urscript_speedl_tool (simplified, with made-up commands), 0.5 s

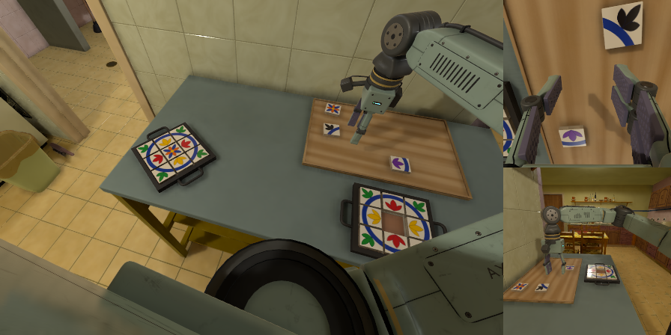R 291 435 431, 0 100 -1, 34 1 94, 58. Base. Head 20 55. Camera 511, 0 82 57, 100 0 0

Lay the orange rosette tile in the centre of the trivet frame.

speedl(in_tool([0.111, 0.234, 0.017, 0.00, -0.01, 0.04]), a=5)
rq_move(131)
set_base([0.000, 0.000, 0.000])
set_head([0.00, 0.00])
